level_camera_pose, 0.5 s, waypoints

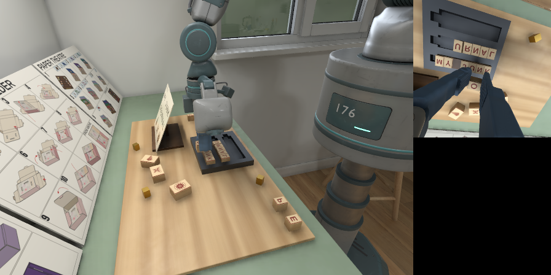R -16 306 479, 1 100 -7, 18 -7 -98, 23. Base. Camera 381, -2 51 86, 100 4 0
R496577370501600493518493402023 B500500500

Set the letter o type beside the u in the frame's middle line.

R502578388510599496592489463014
